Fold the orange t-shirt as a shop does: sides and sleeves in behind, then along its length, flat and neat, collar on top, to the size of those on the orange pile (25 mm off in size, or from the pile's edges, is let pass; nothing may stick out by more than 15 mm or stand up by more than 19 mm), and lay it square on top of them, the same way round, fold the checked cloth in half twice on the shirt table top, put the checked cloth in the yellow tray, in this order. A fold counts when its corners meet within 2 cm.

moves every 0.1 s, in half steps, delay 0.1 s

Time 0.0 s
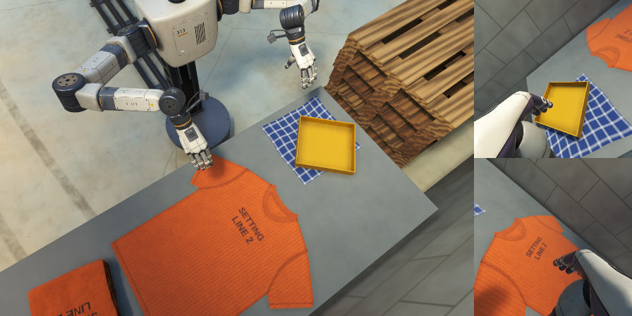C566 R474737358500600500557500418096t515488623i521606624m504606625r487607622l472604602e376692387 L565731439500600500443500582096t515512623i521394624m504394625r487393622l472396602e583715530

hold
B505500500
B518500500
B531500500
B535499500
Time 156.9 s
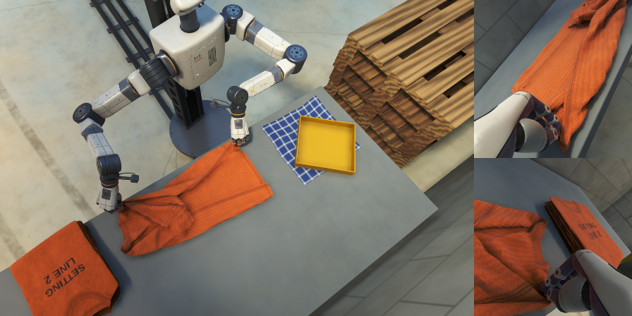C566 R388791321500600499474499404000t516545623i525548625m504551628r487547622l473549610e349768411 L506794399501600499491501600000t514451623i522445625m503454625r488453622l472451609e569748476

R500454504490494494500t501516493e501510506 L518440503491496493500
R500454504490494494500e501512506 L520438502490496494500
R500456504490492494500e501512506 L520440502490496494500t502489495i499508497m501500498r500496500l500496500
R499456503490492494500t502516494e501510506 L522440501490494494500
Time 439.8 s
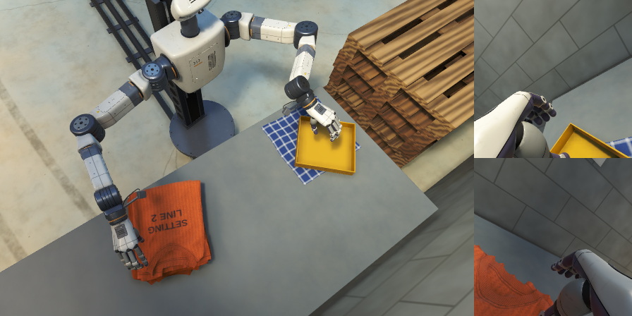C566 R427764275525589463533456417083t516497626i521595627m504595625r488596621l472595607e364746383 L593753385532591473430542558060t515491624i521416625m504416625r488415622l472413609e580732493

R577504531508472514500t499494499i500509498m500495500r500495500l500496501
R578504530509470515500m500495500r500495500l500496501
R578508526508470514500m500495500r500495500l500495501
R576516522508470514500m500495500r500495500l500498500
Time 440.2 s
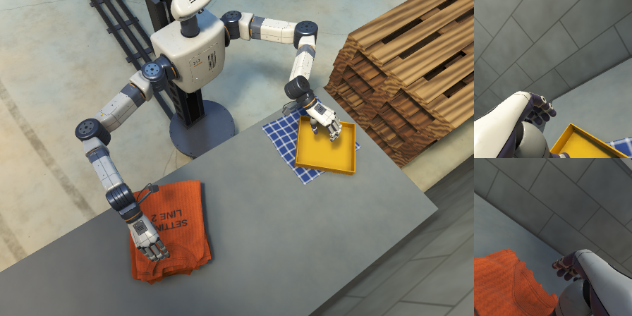C566 R442765282522594473554465423088t515492624i521601626m504589625r488589621l473586610e370746379 L593753385532591473430542558060t515491624i521416625m504416625r488415622l472413609e580732493

R575526516507472512500m500495500r500495500l500501499
R573534510508472509500m500495500r500495500l499503498
R570544500506472506500m500495500r500495500l499503498
R560548495505474504500m500495500r500495500l499503498e552506474
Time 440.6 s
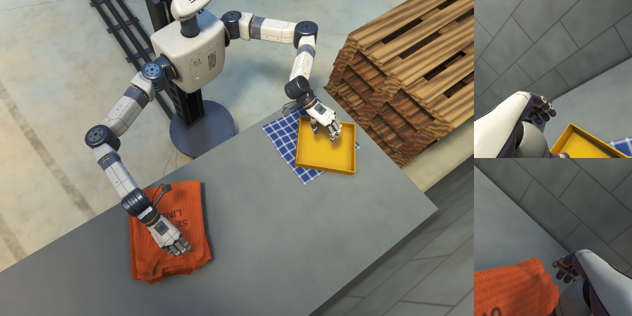C566 R457771285519597482571474434086t515491624i521602625m504583625r488583621l474582611e380747373 L593753385532591473430542558060t515491624i521416625m504416625r488415622l472413609e580732493

R541538494502484503500m500495500r500495500l499508498e536502483
R520520495m500495500r500495500e520504491
R507512496m500495499r500495500e506506499
R504512495m500495499r500495500
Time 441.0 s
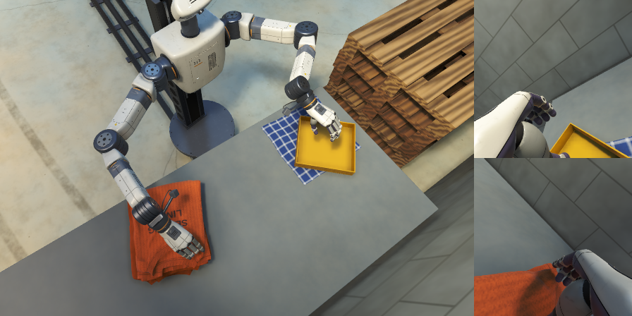C566 R464778284519597485577476441083t515491624i521602625m504577625r488577621l473589609e388749369 L593753385532591473430542558060t515491624i521416625m504416625r488415622l472413609e580732493

R506514494m500495500r500495500
R509514495r500495500
R512508493m500496500r500495500
R514504489m500495500r500495500
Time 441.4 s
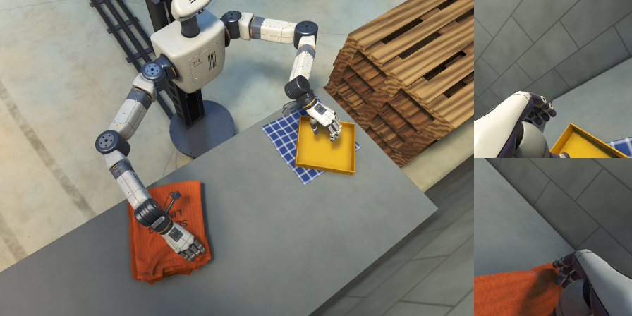C566 R466780283519597485577476441082t514490624i521602625m504572625r488571621l472590609e389750369 L593753385532591473430542558060t515491624i521416625m504416625r488415622l472413609e580732493

R518502487m500495500r500495500
R520504486m500496501r500495500
R518504487m500495500r500495500
R518504487m500495500r500495500
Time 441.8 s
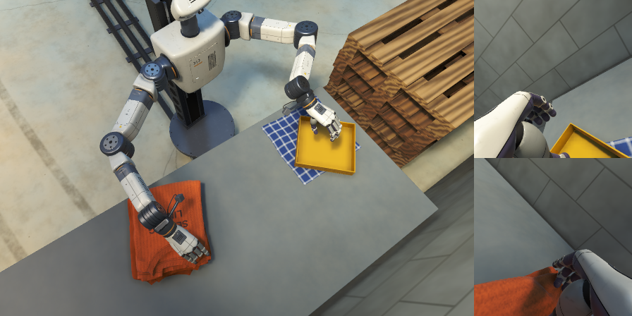C566 R469780281519597486577476441080t514489623i521602625m504567626r488565622l472590609e393750367 L593753385532591473430542558060t515491624i521416625m504416625r488415622l472413609e580732493

R518504487m500494500r500495500
R518504487m500495500r500495500
R518504487m500495500r500495500
R518504487m500494499r500495500
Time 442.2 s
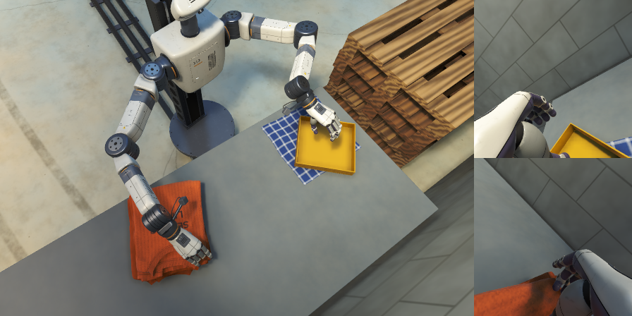C566 R472780279519597486577476441078t514488623i521602625m504560626r488559622l472590609e398750366 L593753385532591473430542558060t515491624i521416625m504416625r488415622l472413609e580732493

R517506485m500495500r500495500
R518506487m500495500r500495500
R518506487m500496500r500495500
R516504488m500495500r500495500
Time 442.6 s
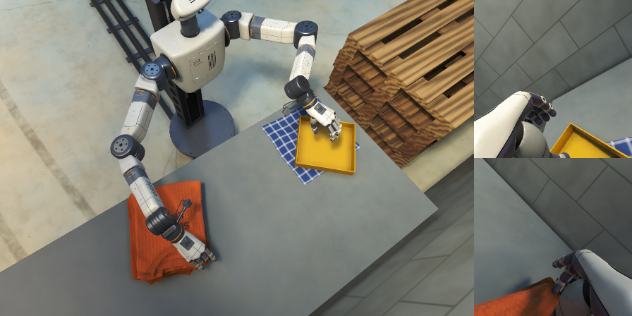C566 R476781276519597486577477441075t514487623i521602625m504553625r488553622l472590609e404750364 L593753385532591473430542558060t515491624i521416625m504416625r488415622l472413609e580731493

R514504489t501501500m500495500r500495500
R514504489m500496500r500496500
R514504489t501511503i500496501m500497499r499515500
R515502491t501528506i500487502m500494497r500520500l500499500
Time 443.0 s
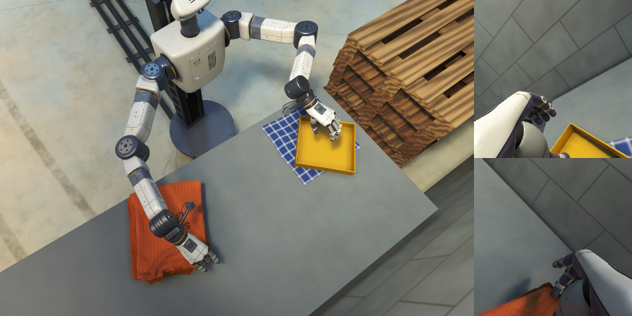C566 R478781274519597486577477441075t514484621i521602625m504548625r488548622l472590609e408750364 L593753385532591473430542558060t515491624i521416625m504416625r488415622l472413609e580732493

R517490493t502542505i500481502m501492495
R519478496t502541503i500484501m501492496l501498501
R523474507499508498500t502529499i500492499l500498501
R524474516499516498500
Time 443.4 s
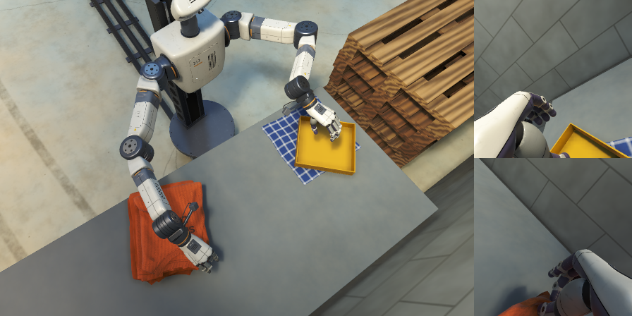C566 R482778273519597486577476441020t516524627i521578629m505539620r488568622l472589609e413748363 L593753385532591473430542558060t515491624i521416625m504416625r488415622l472413609e580732494

R524474525499520498500t502530487i500468489r500491500l500499500
R524474525499522498500t503534483r500479500l500501500e479478503 Le500498500
R527474526500522500500
R525476522500520500500t500521488i499492496m500495497l500503499
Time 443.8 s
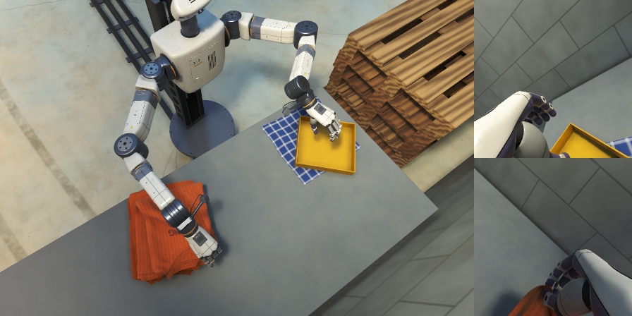C566 R487773278517597482567475430000t519540622i521556623m505543623r487556623l472586610e409746363 L593753385532591473430542558060t515491624i521416625m504416625r488415622l472413609e580731494

R516486516500514500500
R506494506
hold
hold
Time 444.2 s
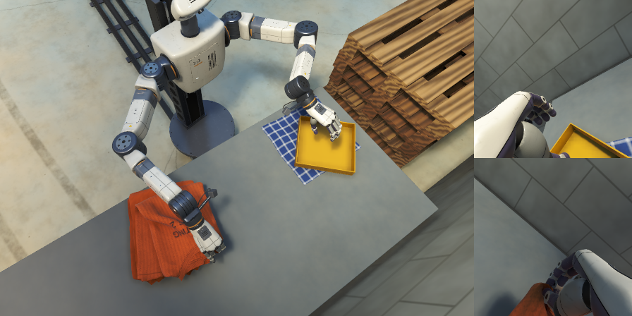C566 R489770281516597481561475425000t520541621i521556622m506543623r488547622l472586610e408743364 L593753385532591473430542558060t515491624i521416625m504416625r488415622l472413609e580731494

hold
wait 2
R500502500
hold
hold
